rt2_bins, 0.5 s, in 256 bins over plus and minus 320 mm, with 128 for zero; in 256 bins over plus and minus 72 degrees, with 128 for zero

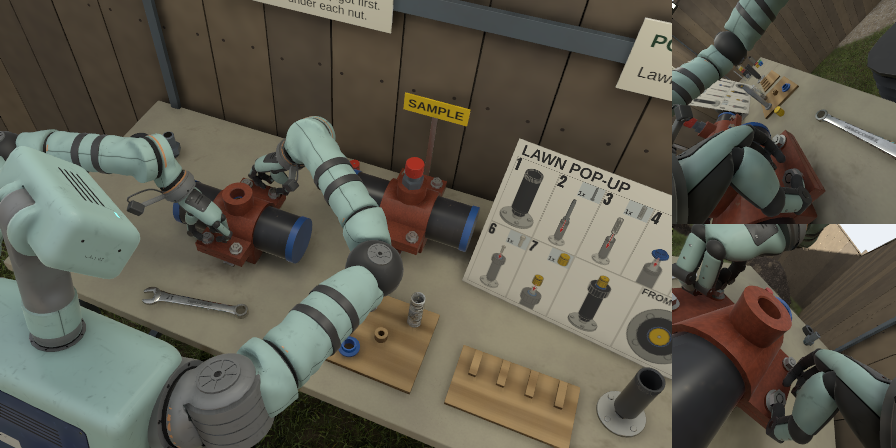R 597 -28 81, 0 -1 -100, 8 100 -1, 12, tips 11 21 92, 14 56 91, 6 36 62. L 440 18 81, 0 0 -100, -8 100 0, 15, tips 20 -19 92, 14 -56 92, 6 -37 62. Base. Camera -133 -499 1018, 58 26 -77, 40 -92 -1

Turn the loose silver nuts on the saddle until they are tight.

0 134 122 128 128 128 128 224 128 128 128 128 128 128 128 128 128 121 133 128 128 128 128 223 128 128 127 128 128 128 128 128 128 128 128 128
